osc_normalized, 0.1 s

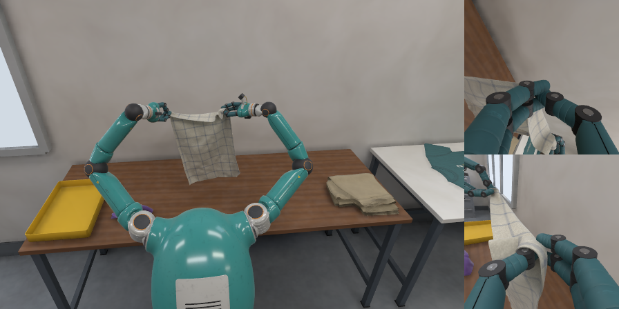R 553 -138 1302, 56 80 -20, 82 -52 24, 0, tips 0 -5 145, 12 2 147, -12 1 146. L 548 137 1304, 81 -46 -37, 32 -19 93, 0, tips 0 1 143, 12 2 144, -12 0 145. Base. Camera -808 -34 1877, 85 -9 -52, -10 -99 0

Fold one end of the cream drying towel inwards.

[0.000, 0.000, 0.000, 0.000, 0.000, 0.000, 1.00, 0.000, 0.000, 0.000, 0.000, 0.000, 0.000, 0.000, 0.000, 0.000, 0.000, 0.000, 0.000, 0.000, 0.000, 0.000, 1.00, 0.000, 0.000, 0.000, 0.000, 0.000, 0.000, 0.000, 0.000, 0.000, 0.000, 0.000, 0.000]
